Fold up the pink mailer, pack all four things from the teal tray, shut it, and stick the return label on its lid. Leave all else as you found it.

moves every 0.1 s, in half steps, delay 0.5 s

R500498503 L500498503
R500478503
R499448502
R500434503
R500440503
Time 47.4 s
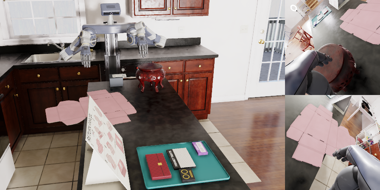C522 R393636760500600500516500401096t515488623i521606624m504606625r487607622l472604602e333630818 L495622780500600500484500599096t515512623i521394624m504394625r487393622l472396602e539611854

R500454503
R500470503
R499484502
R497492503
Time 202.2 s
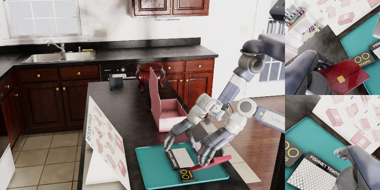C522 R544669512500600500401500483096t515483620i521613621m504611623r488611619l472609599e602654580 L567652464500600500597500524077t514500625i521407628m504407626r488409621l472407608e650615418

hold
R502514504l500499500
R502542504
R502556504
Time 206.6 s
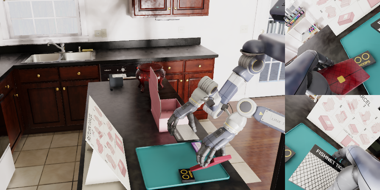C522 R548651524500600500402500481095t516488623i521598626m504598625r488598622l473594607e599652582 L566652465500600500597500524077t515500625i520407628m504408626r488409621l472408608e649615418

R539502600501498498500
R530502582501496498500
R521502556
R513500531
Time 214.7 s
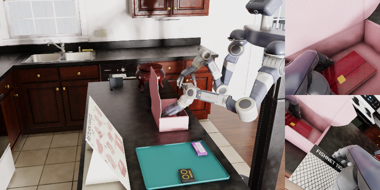C522 R573652669500600500401500486095t516488623i521598626m504597625r488597622l473594607e637664692 L540680608498594534600500508087t514505625i521403627m505402626r487404621l472406607e623633536

hold
L501498498
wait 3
L504464501497500500500
L507428501490498499500
L514412499483496499500t500502500i500495499m500496500r500494500l499494497e465446495
R498500493 L522412489477496496500t501503500m499496500r500493500e464438493
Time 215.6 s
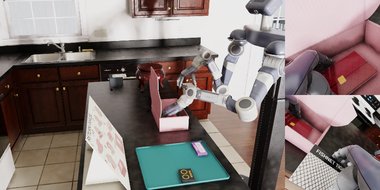C522 R573651669500600500401500486095t516488623i521598626m504597625r488598622l473594607e637664692 L540680608498594534600500508087t514505625i520404627m505402626r487404621l473405607e623633536

R478500458 L531424463476496498500l499494497e483444480
R456498419 L540442437478496498500
R447498398 L546460411481496497500t500501500
R445498397 L550470396484496497500i501498499m500500499e553478440
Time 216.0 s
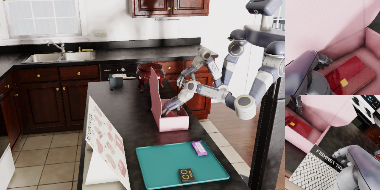C522 R573651669500600500401500486095t516488623i521598626m504597625r488598622l473594607e637664692 L541668608497596527600500509088t514505625i520403627m505401626r487402621l473404607e619627535

R447498398 L552476397487498497500l500498499e561480442
R447498401 L548478408487498497500e561482449
R447500404 L538482433490498497500i500496499e546484463
R445504407 L525488458494500498500
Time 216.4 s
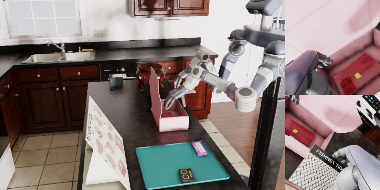C522 R565652654500600500401500486095t516488623i521598626m504597625r488598622l473594607e626661691 L549654594498599511599501512094t515508624i520400626m504398626r487397621l472400605e621617527

R443518416 L510494482496500499500
R448536428 L503498497
R459554450 L502500501500500500500
R470566470t499512503r499499500
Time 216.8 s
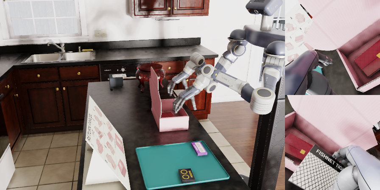C522 R553652632500600501401500486095t516488623i521598626m504597625r488598622l473594607e611653683 L559650574500600502599500515094t515509624i521402627m504398625r487397621l472398604e634613516

R486572488
R497570500
R502558504 L502498504
R502544504
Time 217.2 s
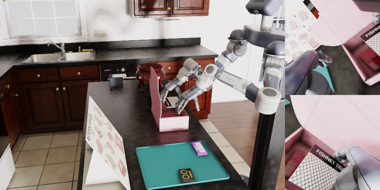C522 R541659615500600501401500486095t516488623i521598626m504597625r488598622l473594607e605648675 L560649571500600500599500514096t515509624i521398625m504398625r487397621l472398604e636613515

R500528503
R503516503t499509502i501498500m500495500
R503506503t500503501i500499500m500498500
Rt500499500i500501500m500501500r500501500l500501500
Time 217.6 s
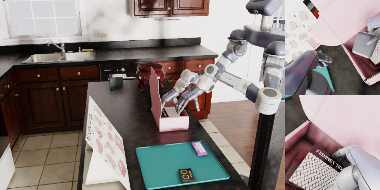C522 R539674613500600500401500486095t516488623i521598626m504597625r487598622l473594607e610652676 L560649571500600500599500514096t515509624i521398625m504398625r487397621l472398604e636613515

Rt500498499m500502500r500502500l500502499
R500498503t500496498i500502500m500503500r500504500l500503499
R500496503t500495497i500504499m500504500r500505500l500504498
R502494501i500508497m500510498r500510498l500507497
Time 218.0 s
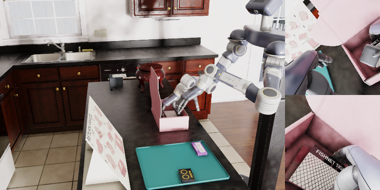C522 R539679613500600500401500486096t515487623i521598626m504597625r487598622l473594607e611653677 L560649571500600500599500514096t515509624i521398625m504398625r487397621l472398604e636613515

Rt499500499i500507497l499513492
Rt500503502i500507497
Rt500503502i500507497
Rl499505496
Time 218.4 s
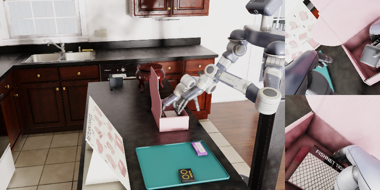C522 R539679614500600500401500486096t516483621i521602626m504601625r487602622l473596607e611653677 L560649571500600500599500514096t515509624i521398625m504398625r487397621l472398604e636613515

Rl499504498
hold
R502498504
Rl500499500 L502498504
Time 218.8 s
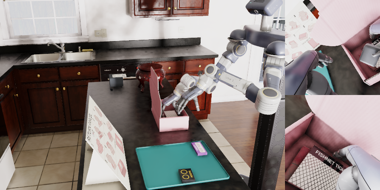C522 R539678613500600500401500486096t515483621i521605624m504609623r487610620l473605601e611653676 L560649571500600500599500514096t515509624i521398625m504398625r487397621l472398604e636613515

hold
hold
hold
R505462504e483486502 L514506486500520500500t500491500i500506500m500509500r500509500l500506503
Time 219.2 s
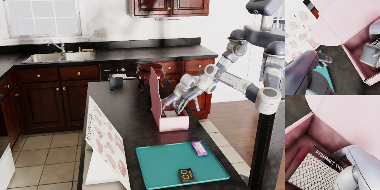C522 R539678614500600500401500486096t515484622i521606624m504609623r487610620l472609599e611653677 L560649571500600500599500514096t515509624i521398625m504398625r487397621l472398604e636613515

R508424506 L524512471500538500500t500488500i500510500m500512500r500512500l500509504
R514410517 L524510471500534500500i500510500m500506501r500505500
R520416535 L517506483500522500500i500503500m500504501r500504500l500503501
R518436569 L508502494500510500500t500498500m500502500l500501501
R515456598 Lt501500500i500501499l500502501
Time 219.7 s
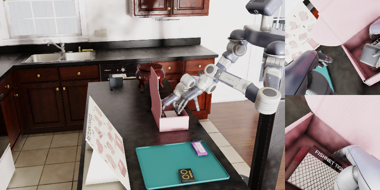C522 R539677614500600500401500486096t515484622i521606624m504609623r487610620l472607600e610652677 L560649571500600500599500512095t515508624i521398626m504398625r487398621l472399604e639613513

R515468617 Ll500501500
R518474622 Lt500501500i500501500
R519478618e524514549
R515480607e520508545
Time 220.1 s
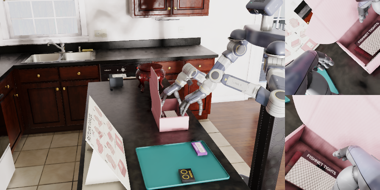C522 R542659619499600500401499485096t515484622i521606624m504609623r487610620l472607600e607650679 L564652565500600500600500490073t515497624i521408626m504408626r487407621l472407608e648615510

R510484581
R509490555501502498500t500505502i500495502m500497502r500496502l500496503
R513502537501514498500t500513503i500487501m500489502r500488502l500491506
R518510528500526500500i500487501m500489502
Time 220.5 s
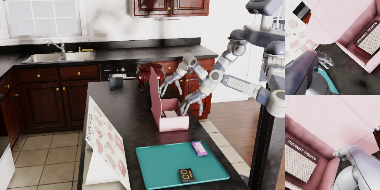C522 R545652645499600499401499486096t515484622i521606624m504609623r487610620l472607600e613654690 L564652566500600500600500490072t515497624i521409625m504410625r488409621l473411609e648615510

R516510518500524500500t499509501i500490499m500489500r500488500l500494503
R511506512500516500500i500491500m500488500r500489500l501493503
R505504507502508501500t500510500i500495500m500488500r500489500l500492503
R503502503t500503500i500499500m501500500r500494500l500497501
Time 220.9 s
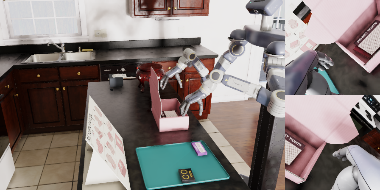C522 R548649661500600500401500488096t516487623i521603625m504608624r487607621l472605601e617656694 L564652566500600500600500490072t515497624i521409626m504410625r488409621l473411609e648615510

Rt500506500i500497500m500501500r500496500l500494502
Rt500502500i500498500m500496500
Rt500504500m500495500
Rt500504500m500495500
